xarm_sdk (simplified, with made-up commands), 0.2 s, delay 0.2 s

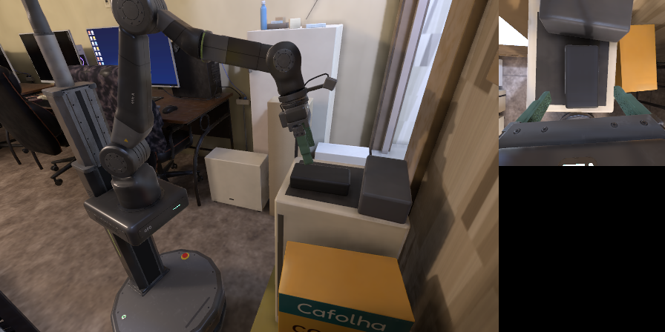R 629 169 1129, 34 1 -94, 30 -95 10, 110. Camera 813 -373 1419, -49 71 -51, 84 54 -6
arm.set_servo_cartesian([629.1, 169.3, 1129.1, 173.8, -18.7, 19.8])
arm.set_gripper_position(850)

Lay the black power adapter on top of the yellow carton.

arm.set_servo_cartesian([644.6, 177.7, 1106.5, 179.6, -21.1, 13.5])
